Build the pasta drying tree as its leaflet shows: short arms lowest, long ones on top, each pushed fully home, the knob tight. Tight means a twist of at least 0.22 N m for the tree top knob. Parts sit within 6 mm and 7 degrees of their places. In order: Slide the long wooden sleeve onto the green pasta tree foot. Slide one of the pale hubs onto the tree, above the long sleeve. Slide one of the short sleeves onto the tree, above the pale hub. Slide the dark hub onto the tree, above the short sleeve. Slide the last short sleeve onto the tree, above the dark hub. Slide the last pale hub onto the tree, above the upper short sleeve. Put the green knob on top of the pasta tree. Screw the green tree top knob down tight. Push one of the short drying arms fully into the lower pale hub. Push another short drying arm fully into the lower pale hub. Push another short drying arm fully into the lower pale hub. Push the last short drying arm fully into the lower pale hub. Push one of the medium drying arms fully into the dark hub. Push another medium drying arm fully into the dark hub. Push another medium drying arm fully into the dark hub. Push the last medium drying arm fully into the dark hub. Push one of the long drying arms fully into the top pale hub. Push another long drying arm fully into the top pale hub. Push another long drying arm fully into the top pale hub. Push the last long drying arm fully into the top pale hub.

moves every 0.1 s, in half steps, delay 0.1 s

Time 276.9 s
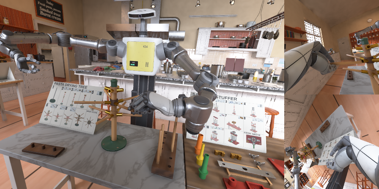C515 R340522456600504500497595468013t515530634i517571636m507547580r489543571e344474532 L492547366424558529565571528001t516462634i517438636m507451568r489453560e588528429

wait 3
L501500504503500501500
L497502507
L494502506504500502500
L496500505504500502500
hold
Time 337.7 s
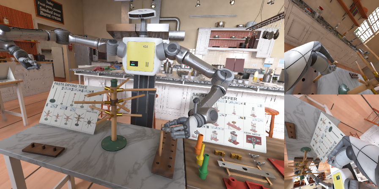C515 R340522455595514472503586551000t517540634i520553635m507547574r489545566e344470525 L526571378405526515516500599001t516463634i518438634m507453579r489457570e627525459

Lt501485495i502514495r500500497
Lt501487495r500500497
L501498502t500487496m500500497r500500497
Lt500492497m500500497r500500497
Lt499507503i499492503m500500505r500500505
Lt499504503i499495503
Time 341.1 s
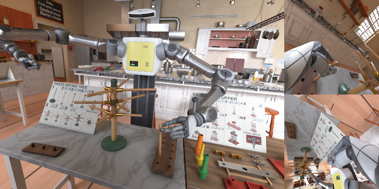C515 R340522455595514472503586551000t517540634i520553635m507547574r489545566e344470525 L525571378405528515516499599013t515470634i517428635m507453580r489457571e627524459

L492496503499500496500t500495499i500504499r500500499
Lt500499500i499500500r500500501
Lt500501500i499500500
Lt500496499i501504499r500500499
Lt500501500i500500501r500499500
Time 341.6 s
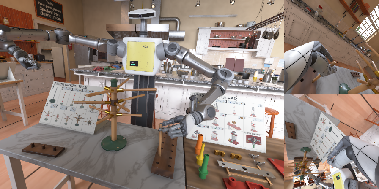C515 R340522455595514472503586551000t517540634i520553635m507547574r489545566e344470525 L523570378406531515516499599010t516468634i516430635m507453580r489457571e627524459

Li500499500r500499500
Lt500497500i500503500m500500499r500500499
Lt500500501i500502500m500500501r500501500
Lt500497501i500503501
Lt500498501i500503501r500500501
Lt501496500i500505500
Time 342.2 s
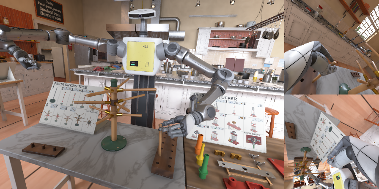C515 R340522455595514472503586551000t517540634i520553635m507547574r489545566e344470525 L523570378406531515516499599007t516466634i517432636m507453580r489457571e627524459

Lt501495500i501507500
Rt501504499 Lt501495500i501507500
Ri499502500 Lt500499500i500504500
Ri499502500 Lt501493498i501508497m500500499r500500499
Lt501486495i502513494m500500496r500500497
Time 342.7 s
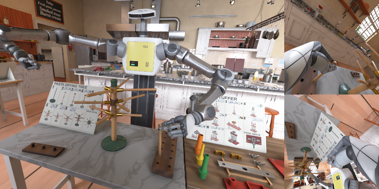C515 R340522455595514472503586551000t517540634i520553635m507547574r489545566e344470525 L523570378406531515516499599001t516463635i517438637m507453580r489457571e627524459

Ri500502500 Lt502481493i503517493
Ri500502500 Lt502483493i503516493m500500496r500500497
Ri500502500 Lt501483494i503518493m500500497r500500497
Ri500502500 Lt501483494m500500497r500500497
Rt501503499i500502500 Lt501483494m500500497r500500497
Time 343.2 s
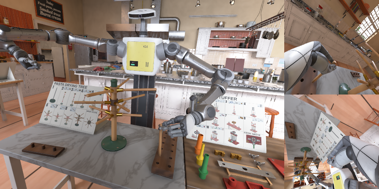C515 R340522455595514472503586551000t517540634i519553635m507547574r489545566e344470525 L523570378406531515516499599000t517461634i517439635m507453575r489456567e627524459

Ri500502500 Lt501483494m500500497r500499497
Ri500502500 Lt501483494m500500497r500499497
Lt501483494m500500497r500499497
Lt501483494m500500497
L501494502t501483494m500499497r500499498
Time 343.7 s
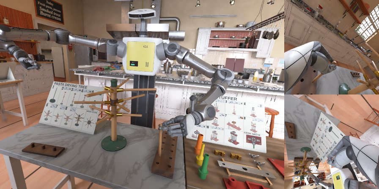C515 R340522455595514472503586551000t517540634i520553635m507547574r489545566e344470525 L523570378406531515516499599000t517461634i517439635m507453571r489455562e627524459

L501486502t501483494
L501472502t501483494r500499499
L502456503t501483494r500499499
L502436503t501483494
L503416501t501483494
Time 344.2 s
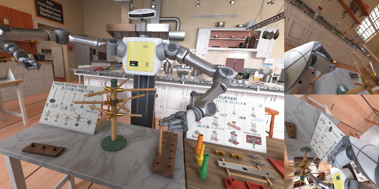C515 R340522455595514472503586551000t517540634i520553635m507547574r489545566e344470525 L523564378406531515516499599000t517461634i517439635m507452568r489454560e628522459

L503402501t501483494
L501396502t501483494
Ri500503500 L498398504499500498500t501483494
Ri500503500 L492400506t501483494
Ri500503500 L478408510499500496500t501483494
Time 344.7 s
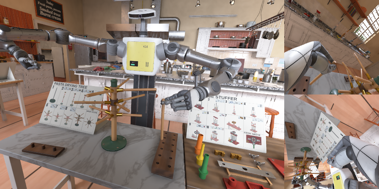C515 R340522455595514472503586551000t517540634i520553635m507547574r489545566e344470525 L523537379406532515515499599000t517461634i517439635m507452568r489454560e634505458

Ri500503500 L456422517502502489500t501483494
Ri500503500 L432436524502502482500t501483494
Ri500503500 L409448530500500476500t501483494
Ri500503500 L392458537501500470500t501483494
Ri500503500 L383464541502500467500t501483494e425484411
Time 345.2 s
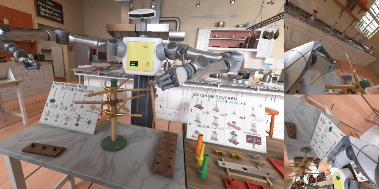C515 R340522455595514472503586551000t517540634i520553635m507547574r489545566e344470525 L507523384412545515515496599000t517461634i517439635m507452568r489454560e631498451

Ri500502500 L378466541499502467500t501483494e410474402
L381468542495502465500t501483494
L385470544489502462500t501483494
L389472546480504460500t501483494
L392474547475508459500t501483494e357450420
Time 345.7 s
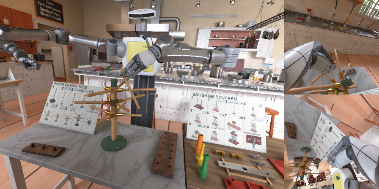C515 R340522455595514472503586551000t517540634i520553635m507547574r489545566e344470525 L474515395433573512515497599000t517461634i517439635m507452568r489454560e600491423

Re499510496 L393476548469510458500t501483494e345438431
Ri500503500e501512497 L395478549466510457500t501483494e335432445
Ri500503500 L395480549464510457500t501483494e330432463
Ri500503500 L395478549464510457500t501483494e323424482
Ri500503500 L397482551466510457500t501483494
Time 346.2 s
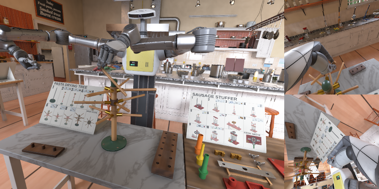C515 R340522455595514471503586551000t517540634i520553635m507547574r489545566e344471526 L449512405462592494526517595000t517461634i517439635m507452568r489454560e567477412

Ri500503500 L398488549470508460500t501483494
Ri500503500 L400504548479504461500t501483494
Ri500503500 L400520546491498465500t501483494e337472545
Ri500503500 L404540543503492469500t501483494e350490553
Ri500503500 L415554538514488474500t501483494e370512554
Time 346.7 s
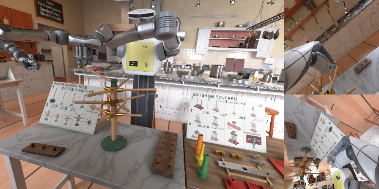C515 R340522455595514471503586551000t517540634i520553635m507547574r489545566e344471526 L421515417498598479536520591000t517461634i517439635m507452568r489454560e516463420

Ri499503500 L432562531521484481500t501483494
Ri499502500 L451558524522484485500t501483494
L472546516518486490500t501483494
L488530511511492495500t501483494
Ri500503500 L501516504504496499500t501483494
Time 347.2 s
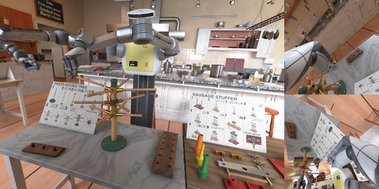C515 R340522455595514471503586551000t517540634i519553635m507547574r489545566e344471526 L410528423514599494526502596000t517461634i517439635m507452568r489454560e499469429

Ri500503500 L507504500t501483494
Ri500503500 Lt501483494
Ri500503500 Lt501483494
Ri500503500 Lt501483494
Ri500503500 Lt501483494
Ri500503500 Lt501483494
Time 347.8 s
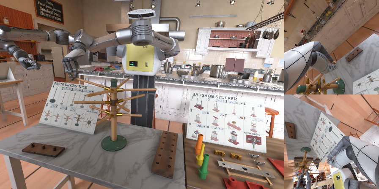C515 R340522455595514471503586551000t517540634i520553635m507547574r489545566e344471526 L410529423514599495525501597000t517461634i517439635m507452568r489454560e498470429

Ri500503500 L504500502t501483494
Ri500503500 Lt501483494
Ri500503500 Lt501483494
Ri500503500 L504496502502500499500t501483494
Ri500503500 Lt501483494
Ri500503500 Lt501483494
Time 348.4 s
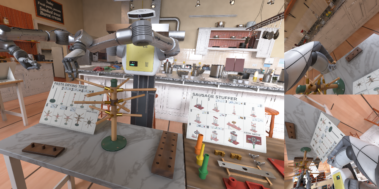C515 R340522455595514472503586551000t517540634i520553635m507547574r489545566e344471526 L410529423514599496525500597000t517461634i517439635m507452568r489454560e498471429

Ri500503500 Lt501483494
Ri500503500 L507500500t501483494
Ri500502500 L512500499t501483494
L514500500t501483494
L513498501t501483494
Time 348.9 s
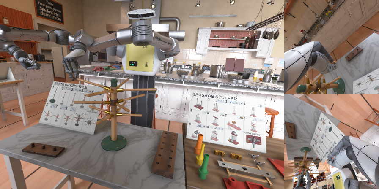C515 R340522455595514472503586551000t517540634i520553635m507547574r489545566e344471526 L411529423514599496525500597000t517461634i517439635m507452568r489454560e499471428

L510498500t501483494
L508498502t501483494
Lt501483494
Lt501483494
Lt501483494
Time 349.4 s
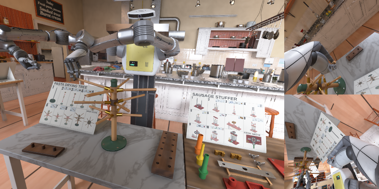C515 R340522455595514472503586551000t517540634i520553635m507547574r489545566e344471526 L413529423514599496525500597000t517461634i517439635m507452568r489454560e500471427

Lt501483494
Ri500503500 L506498501t501483494
Ri500503500 L507500500t501483494
Ri500503500 L513502498t501483494
Ri500503500 L519502497498498501500t501483494
Ri500503500 L524502496t501483494
Ri500503500 L524502496t501483494
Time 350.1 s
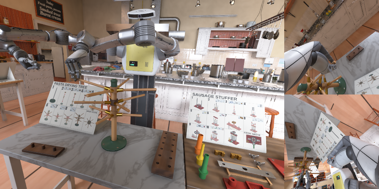C515 R340522455595514472503586551000t517540634i520553635m507547574r489545566e344471526 L415530422514599496525501597000t517461634i517439635m507452568r489454560e503471426

Ri500503500 L522502497t501483494e510500493
Ri500503500 L518502498t501483494e505498497
Ri500503500 L512500499t501483494
Ri499503500 L507500500502500499500t501483494
Ri499503500 Lt501483494
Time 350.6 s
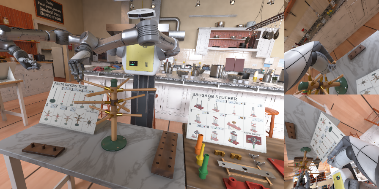C515 R340522455595514471503586551000t517540634i520553635m507547574r489545566e344470526 L418531421513599496525501597000t517461634i517439635m507452568r489454560e505471424

Ri500502500 Lt501483494
Lt501483494
Lt501491497i502510497
Ri500503500 L506502501t500499500i500501500
Ri500503500 L506504501t500501500i500499500
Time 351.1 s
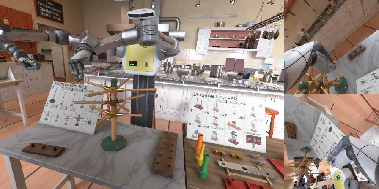C515 R340522455595514471503586551000t517540634i520553635m507547574r489545566e344470526 L418531421514599496525500597000t517461634i517439636m507452568r489454560e505471424

Ri500503500 L506504501
Ri500503500 L504504502t500501500i500498500
Ri500503500 Lt500502500
Ri500503500 Lt499505500i499495500m500500501r500500501
Ri500503500 L498494504t499508500i499492500m500501505r500502505
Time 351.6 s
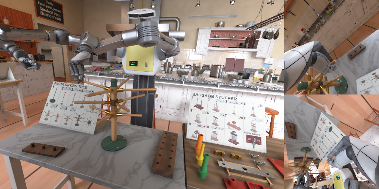C515 R340522455595514472503586551000t517540634i520553635m507547574r489545566e344470526 L419532421514599496525500597002t516463634i517437636m507452568r489454560e505472424

Ri499503500 L493490504t499506500m500501504r500503507
Ri499503500 L489482505m499501508r500503507
Ri500502500 L485470506r500501506
L480454506m500500505r500500504
L478438503t500502500i500498500
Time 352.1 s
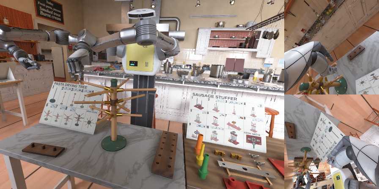C515 R340522455595514472503586551000t517540634i520553635m507547574r489545566e344470526 L416528422514599497524500597012t515470634i517429636m507453577r489457569e503470426

Ri500503500 L480422499t499506500i500494500m500500502r500500501e480454521
Ri500503500 L486408493t499509500i500491500m500500502r500500501e486422526
Ri500503500 L492398491t498510500i499489500e492416527
Ri500503500 L496400491e494436523
Ri500503500 L499414491i500496500e495460518
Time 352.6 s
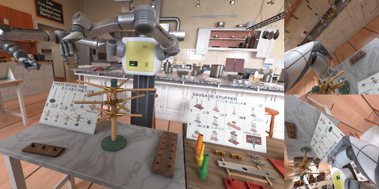C515 R340521455595514472503586551000t517540634i520553635m507547574r489545566e344470526 L411504420514599496525500597029t514480634i516417636m507453580r489457571e500452432

Ri500503500 L499436491e494472516
Ri500503500 L499458496t500501500
Ri499503500 L502476499
Ri499503500
Ri500502500 L504494502
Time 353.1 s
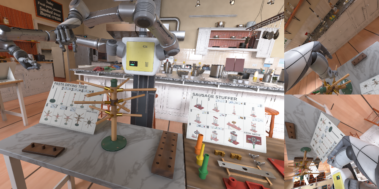C515 R340522455595514472503586551000t517540634i520553635m507547574r489545566e344471526 L410494418514599496525500597031t513482634i516416636m507453580r489457571e500447434

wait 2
Ri500503500
Ri500503500
Rt500497500i500509502m500500501r500500501
Rt497484501i498526504m500500504r500499503
Rt496474500i498532503m500500506r500499505
Ri497529500
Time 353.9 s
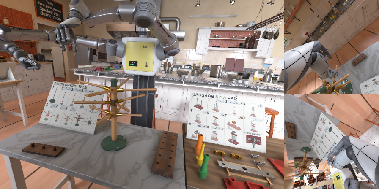C515 R340522455595514472503586551008t515532634i519565638m507547576r489544568e344471526 L410494418514599496525500597031t513482634i516416636m507453580r489457571e500447434

Rt498488499i498517497r500500503
Rt500497500i499506497
Ri499501498
Rt500501500
Rt500502500i499499499
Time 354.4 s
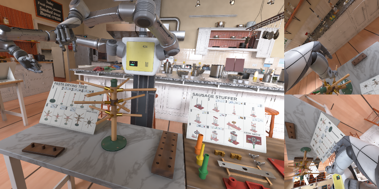C515 R340522455595514472503586551035t513515634i517586636m507547580r489544572e344471526 L410494418514599496525500597031t513482634i516416636m507453580r489457571e500447434

Ri500499500
Ri500499500
hold
hold
Rt500501500i500499500
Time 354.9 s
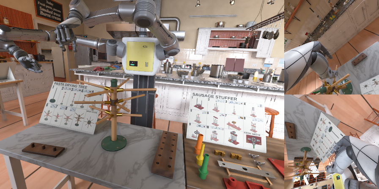C515 R340522455595514472503586551033t513517634i516585636m507547580r489544572e344471526 L410494418514599496525500597031t513482634i516416636m507453580r489457571e500447434

hold
hold
hold
hold
hold
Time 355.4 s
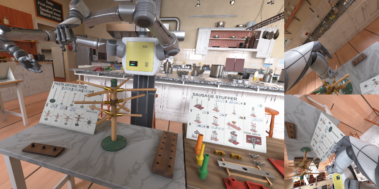C515 R340522455595514472503586551033t513517634i516585636m507547580r489544572e344471526 L410494418514599496525500597031t513482634i516416636m507453580r489457571e500447434

done
